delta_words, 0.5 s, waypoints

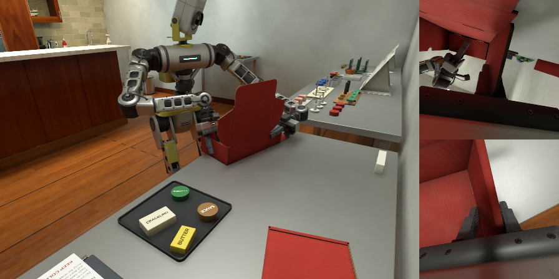R 20 468 927, 23 93 -29, -80 0 -60, 39. L 261 436 1000, -78 26 -57, 60 5 -80, 3. Base. Camera 1301, -1 42 91, 100 1 0

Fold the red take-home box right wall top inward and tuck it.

R left 5 down 5 near 15 cw 1 close 22 L down 1 tipaway 0 open 31 B500500500
